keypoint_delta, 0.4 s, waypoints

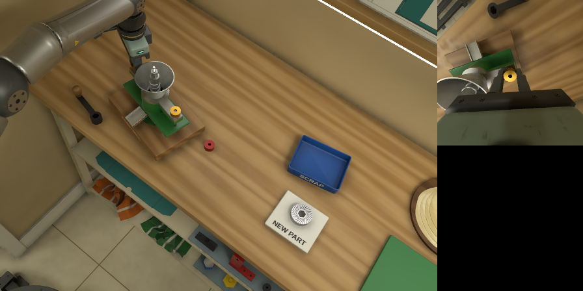R -134 902 744, 0 100 0, -42 0 91, 27. Base. Camera 1052, 8 87 49, 100 -10 0

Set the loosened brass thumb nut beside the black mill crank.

R492477503487501524515501478 B500500500
